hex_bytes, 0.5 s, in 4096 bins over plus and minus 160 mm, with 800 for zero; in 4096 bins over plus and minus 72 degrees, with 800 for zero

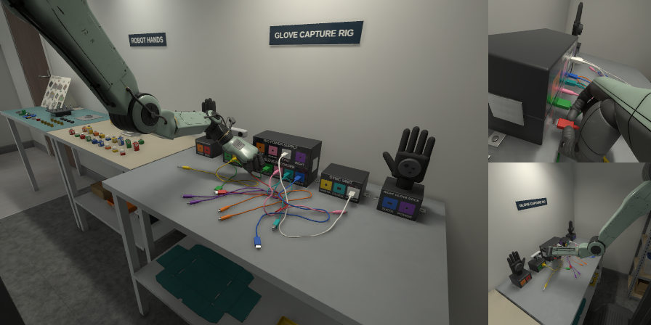R 45 434 921, 30 92 26, 76 -6 -65, 4, tips 22 37 130, 24 67 133, 8 54 76, -13 52 68. Base. Camera 467, 0 40 92, 100 -1 0

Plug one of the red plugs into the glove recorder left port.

890802837800800800FFF800800800800800800800800800800800800800800800
